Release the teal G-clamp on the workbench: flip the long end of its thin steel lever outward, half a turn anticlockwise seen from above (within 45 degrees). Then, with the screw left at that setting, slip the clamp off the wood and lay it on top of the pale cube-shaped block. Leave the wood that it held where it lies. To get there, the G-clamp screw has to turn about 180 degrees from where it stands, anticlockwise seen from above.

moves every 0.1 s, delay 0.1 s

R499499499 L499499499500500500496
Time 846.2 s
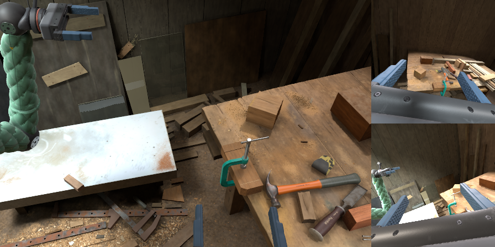C549 R521628317501507600600504499110e476713186 L437628457600507503503502400110e346744451

L503501497500500501500
L510504494500500502488
L522510490500500504500
L534517486500500506490
L542521482500500508500
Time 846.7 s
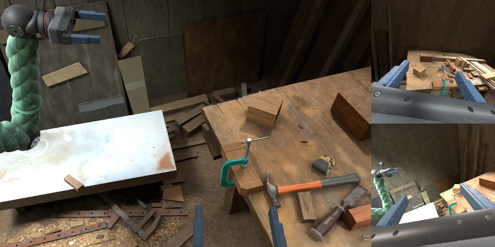C549 R521628317501507600600504499110e476713186 L445632454599511503503501400089e347743452

L545522481500499509491
L545522480499499509500e524493504
L545522480499500509491e528495501
L546523480500500509500e530494501
L546523480500499509490
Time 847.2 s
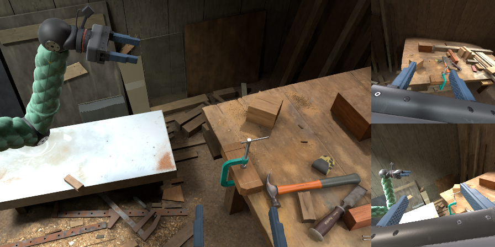C549 R521628317501507600600504499110e476713186 L469644444596527504504501400070e356740454

L546523480499499509500
L545522480499500509491
L545522481499500508500
L545522481500500508491e538497489
L546523480500500509500e540497486
